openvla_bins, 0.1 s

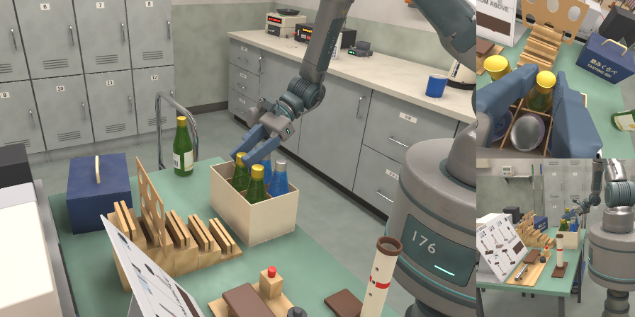R -2 -6 956, -72 67 -17, -55 -40 73, 28. Base. Camera 628, 3 -89 -46

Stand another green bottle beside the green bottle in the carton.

128 128 128 128 128 128 118 128 128 128
